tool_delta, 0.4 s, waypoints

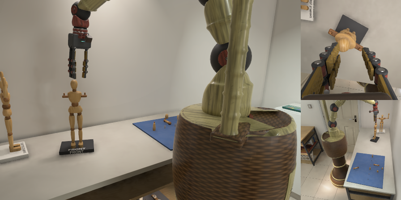R -333 140 1058, -9 100 2, 70 5 71, 45. Base. Camera 1341, 1 24 97, 100 -3 0

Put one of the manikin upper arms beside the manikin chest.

R466562503520524503499 B500499500
